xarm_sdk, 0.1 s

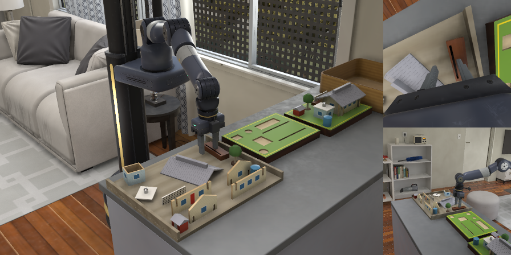R 632 -359 44, 0 0 -100, 25 97 0, 49. Base. Camera 1495 -1465 822, -58 68 -44, 77 63 -3
arm.set_servo_cartesian([632.2, -359.2, 43.7, 179.8, -0.2, 165.2])
arm.set_gripper_position(375)
base.move(0.0, 0.0, 0.0)

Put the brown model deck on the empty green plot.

arm.set_servo_cartesian([635.2, -346.8, 49.5, 180.0, 0.1, 164.7])
arm.set_gripper_position(362)
